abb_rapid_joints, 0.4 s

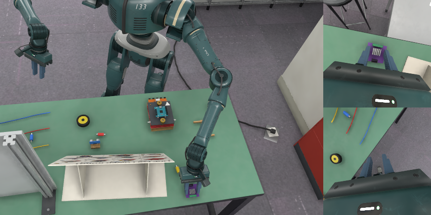R joints 72 65 -76 122 -114 83 62, 445 -274 157, 32 -4 -95, -10 -100 1, 29. L joints 72 55 -94 54 -103 50 39, 580 543 25, 33 22 -92, 53 -85 -1, 39. Torso joints 453. Base. Camera 1026 484 1194, -54 -16 -83, -41 91 9
T_ROB_R: MoveAbsJ [71.6,65.1,-75.5,121.6,-114.2,83.3,61.6], vmax, fine, tool0;
T_ROB_R: g_MoveTo 28.8;
T_ROB_L: MoveAbsJ [72.0,55.1,-94.4,54.0,-102.8,49.7,39.1], vmax, fine, tool0;
T_ROB_L: g_MoveTo 38.8;
Set_torso [452.5];
Set_base [0.0,0.0,0.0];

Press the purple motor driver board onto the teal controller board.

T_ROB_L: g_MoveTo 0.0;
Set_base [-0.1,0.1,0.0];
